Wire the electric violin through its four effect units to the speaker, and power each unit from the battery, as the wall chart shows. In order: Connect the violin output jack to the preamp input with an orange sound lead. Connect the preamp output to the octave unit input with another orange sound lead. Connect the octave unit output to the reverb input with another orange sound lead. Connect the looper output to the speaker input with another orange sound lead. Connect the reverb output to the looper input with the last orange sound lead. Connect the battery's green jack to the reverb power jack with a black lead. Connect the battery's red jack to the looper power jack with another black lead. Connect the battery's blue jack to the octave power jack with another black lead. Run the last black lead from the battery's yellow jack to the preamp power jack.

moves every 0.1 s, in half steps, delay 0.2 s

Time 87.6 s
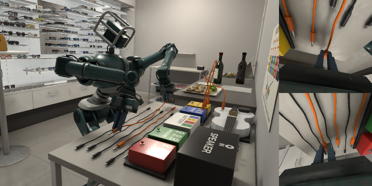C512 R484580432477590462583498444012e422524465 L549581553522589539411501546012e556501597

R510460498515526484500 L507458483478478507500
R510460498517526483500 L507460483478478507500
R508462497517526483500 L507460483478478507500e505484534
R508462497515526484500 L507460483478478507500e504484535
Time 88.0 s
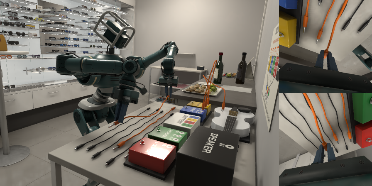C512 R486571431482596477571497429012e423522466 L551572549512596527405503531012e558498605

R510462498515526484500 L507460483476478506500
R511466499515526484500 L507464483476478506500
R514470499513528482500 L509470478478478504500
R514480499509528481500 L507478474477478501500
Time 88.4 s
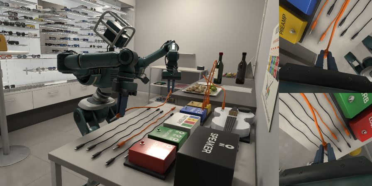C512 R487563431491599492555498417012e424520466 L552563546504599512401502514012e559496612

R518488500506526478500 L505488473479478497500
R521494500504528477500 L505492473477476496500
R524496500503528479500 L507496471477476496500
R523496501503528479500 L505496470479476497500
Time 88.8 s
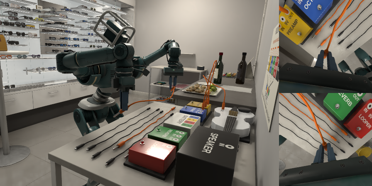C512 R491559431505600499537497407012e423520466 L553559540503600496400503497012e560495617

R521494500503528479500 L505496470480476496500
R521494500503528479500 L505496470478476494500
R521496500503528479500 L505496470478478494500
R523496501503526479500 L505494470478478494500
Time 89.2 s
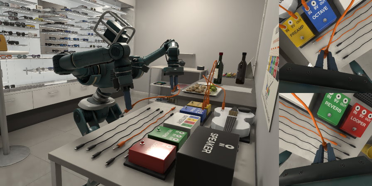C512 R496558431521598498515495401012e420522466 L554559534508598481402504479012e560494619

R523496501503526479500 L505494470478476494500e489484498
R523494499503528479500 L507496468477476496500e486482495
R525494498503528479500 L511496467478478494500e487486491
R530496500501526477500 L513498464478478491500
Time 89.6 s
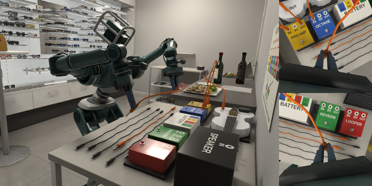C512 R501557431535593495494497400012e416523466 L556558527516593467408503461012e558492619

R540500500496524475500 L519498458478480489500
R547502499493524475500 L523500453478482486500
R552502498491522474500 L523502450478482483500
R557502499490522472500e503500500 L524502449478482483500e486500458
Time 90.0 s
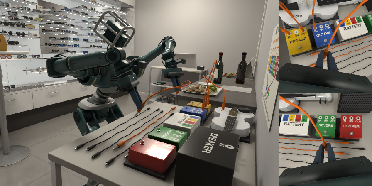C512 R508557431549586486475498403012e413525466 L559557519528585456415501448012e555489615

R557502499490522472500 L525500450478482483500e496514459
R557500499489522474500 L527502452478482483500
R556502497489518474500 L530504451478486483500
R558504495489514474500 L531504453478490483500e503528463
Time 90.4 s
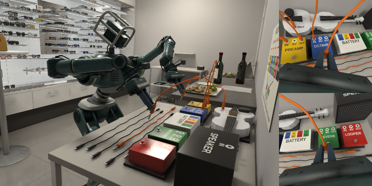C512 R520557431561573471459499409012e414526466 L564558508544573448423501436012e552489607

R559504491489508474500 L537504458479494481500e517540472
R557504489487504475500 L537504461481498483500e517540478
R542502489489502479500 L530502473484500485500
R527502494494500486500 L517502483491500489500
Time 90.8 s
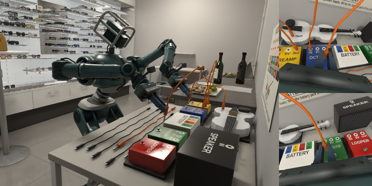C512 R533558429571558460451500413012e419528465 L571559498556557440427500432012e553495599

R511500497495500493500 L507500493
R504500498 L503500497499500499500
hold
hold
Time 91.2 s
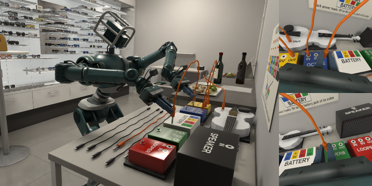C512 R538558428575550457450500413012e422531465 L574559494559550437427500432012e554499596

hold
hold
hold
hold
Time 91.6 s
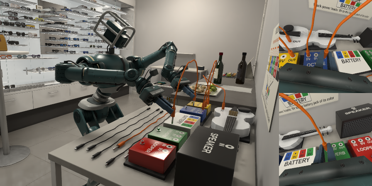C512 R538558428575550457450500413012e422531465 L574559494559550437427500432012e554499596

hold
hold
R514502494 L511502491
R526504486 L521504479
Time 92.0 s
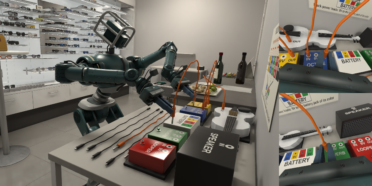C512 R538558428575550457450500413012e422531465 L574559494559550437427500432012e554499596

R539510481 L531508471
R541512478 L532510470
R530512484 L524514479e508528485
R514516491 L512518489e512530492
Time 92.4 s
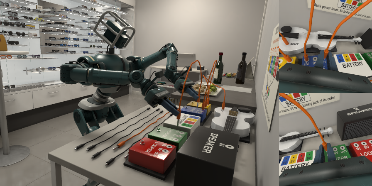C512 R544560425575550457450500413012e428531465 L579560489559550437427500432012e555502594

R503518497 L503518497e511524497
R500520500 L500518500
R500520500 L501520501
R499520501 L501522501
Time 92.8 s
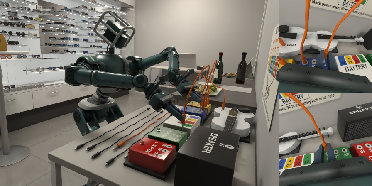C512 R547563423575550457450500413012e432533465 L581564487559550437427500432012e556507592

R500522500 L500524500
R500524500 L500524500
R500526500 L500526500
R500532500 L500532500
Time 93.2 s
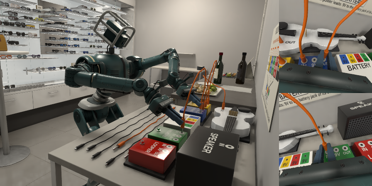C512 R547567423575550457450500413012e432535465 L581568487559550436427500432012e557510591

R500538500 L501536499
R500540500 L501540501e499514492
R500544500 L503544500
R500548500 L501538499506498502500
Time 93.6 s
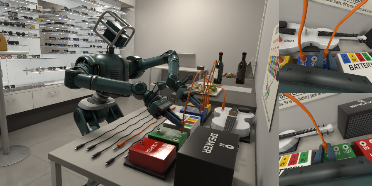C512 R547570423576547456450500413012e432537465 L581571487560548436427500432012e558513590

L503530500506498502500
hold
L503530500
hold
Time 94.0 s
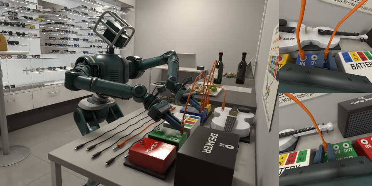C512 R547572423576547456450500413012e432539465 L581573487560547436427500432012e558514589

R500526500 L503528500
R500514500 L503516500
R500502500e503482500 L503504500e501500501
R500498500 L503498500e497490503
R500496500 L503496500
hold
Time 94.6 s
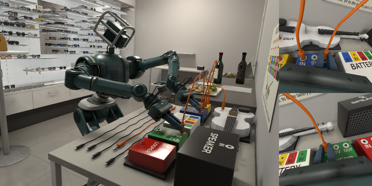C512 R547572423575549457450500413012e432537465 L581573487560549437427500432012e558514590

hold
hold
hold
hold
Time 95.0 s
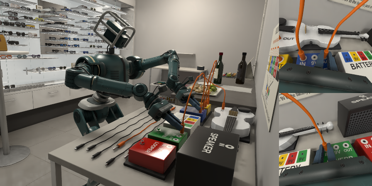C512 R547572423575550457450500413012e433536465 L581573487559551437427500432012e557513590

hold
R500496500500500500510 L501496501499500499510
R500496500500500500509 L501496501499500499509
hold
hold
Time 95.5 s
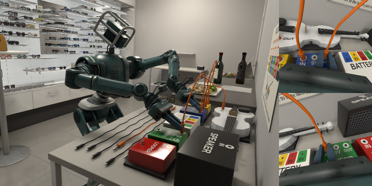C512 R547572423575550457450500413017e433536465 L581573487559550437427500432017e557513590

hold
R495500503502500504500 L495498503504500504500
R489496506505500507500 L488494511509500508500
R478488513508500512500 L479486521512502513500
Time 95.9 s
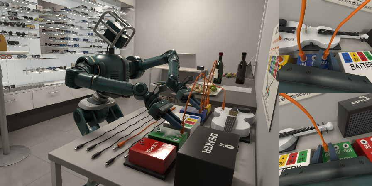C512 R547572423575550457450500413021e433536465 L581572487559550437427500432021e558513590

R469486520511498521500 L471482530518504519500
R461482529513494525500 L461478538521510519500e498456530
R457482537513490525500 L457478542521518516500e501458538
R453480544511484523500 L456478544521522516500
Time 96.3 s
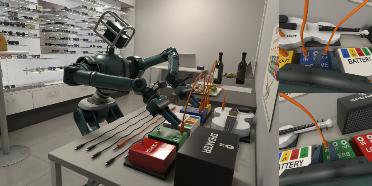C512 R543570426570559460451500413021e431532465 L577570491554561441426500433021e557508593

R451478550511480523500 L456478547521526516500
R454480555510480522500 L462480555521528513500
R462482558508480524500 L473484564519528512500
R471488560507480525500 L485488575520528510500
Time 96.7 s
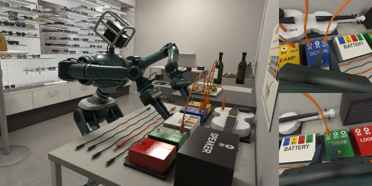C512 R532566435562574473460499408021e425528465 L568565501537575445417501445021e558500602

R478490564506478524500 L494492585523528507500
R483492568506478524500 L498496589523528507500
R483494568504480525500e517478505 L500494591523526507500
R484494566504480525500e522474506 L500494591524526506500
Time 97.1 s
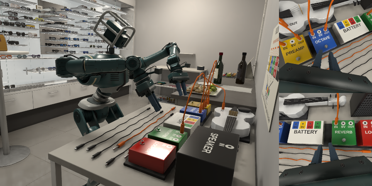C512 R526562448551584485475498403021e423524465 L564562517521585452407502463021e563499617

R484492566504478525500 L500496591524528506500
R485492562503480524500 L500496588523526507500
R486494557504482522500 L502496585523524507500e499506550
R490496545504486517500 L503496566517520505500
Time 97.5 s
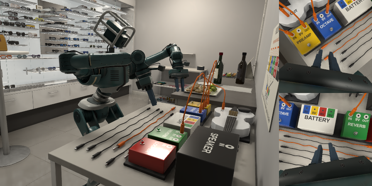C512 R522561462537593495491498400021e427520466 L564561536509593463401503483021e565502631

R492498530503490511500 L500500545513514503500
R497498516 L500500524
hold
hold
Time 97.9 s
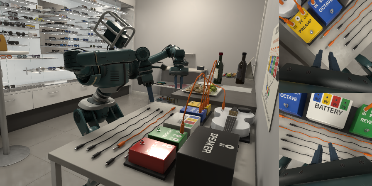C512 R520560472525597500502500400021e431517467 L564560550501597474400500498021e565503640

hold
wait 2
B500499500
B500496501
B500494503
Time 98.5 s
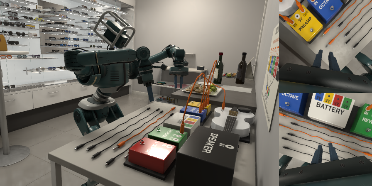C512 R520560473524597501502500400021e432517467 L564560551500597476400500498021e565503640

B500491504
R500500500499500501500 B500489504
B500486505
B500484506
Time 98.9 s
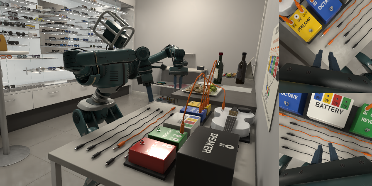C512 R519560471524597501503500400021e431517465 L563560550501597476400500498021e563503639

B500481507
B500479508
B501477509
B501475510
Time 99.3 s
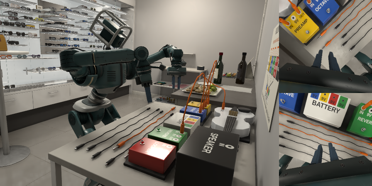C512 R517560467524597501504500400021e429517460 L560560547501597476400500496021e558503636

B501472511
B500470512
B500469512
B501468513
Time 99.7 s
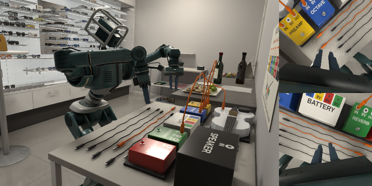C512 R514560461524597501507500400021e427517451 L554560542502597476400500493021e550503631

B501466513
B501464514
B500463514
B501463515
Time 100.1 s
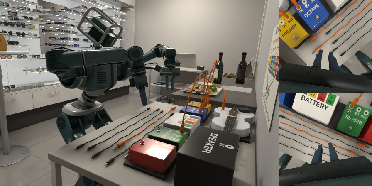C512 R510560452524597502511500401021e424517439 L548560535503597476401500489021e540503624

B501462515
B501461515
B501460516
B501459516
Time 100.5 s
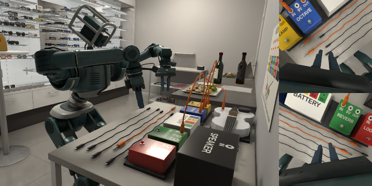C512 R507560443523597503515500401021e421517426 L540560527504597476401500485021e529503615

B501459516
B501459516
B501460516
B500460515
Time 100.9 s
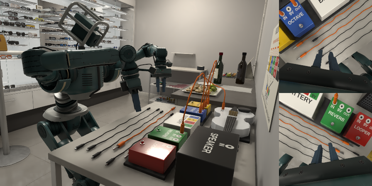C512 R503560432523597505520500402021e418517410 L533560517505597476402500480021e517503605

B500461515
B501461515
B501462515
B501462515
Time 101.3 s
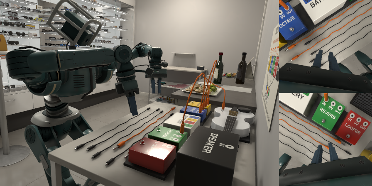C512 R500560421523597506525500403021e416517396 L525560508506597476403500476021e506503594

B501464514
B501465514
B500466513
B500468513
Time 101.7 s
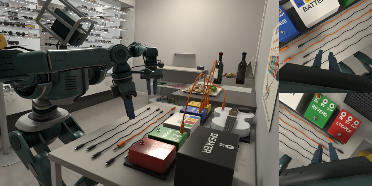C512 R497560410523597507529500404021e415517382 L519560498507597477404500471021e496503584

B501470512
B501471511
B500473510
B500476509
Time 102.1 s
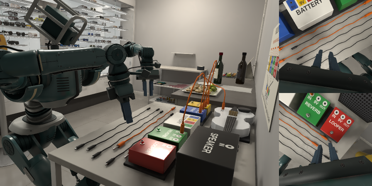C512 R496560401523597508533500405021e414517369 L514560490508597477405500468021e488503575

B500478509
B501480508
B501482507
B500485506
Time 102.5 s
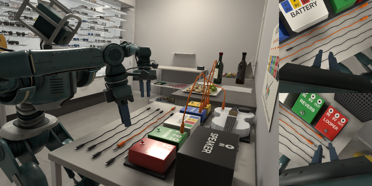C512 R495560394522597508535500406021e414517360 L511560484509597477406500465021e481503568

B500487505
L500500500 B500490504
B500492503
B500495502
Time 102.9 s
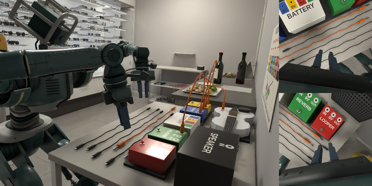C512 R494560390522597509537500407021e414517354 L508560479509597477407500463021e478503563

hold
hold
hold
hold
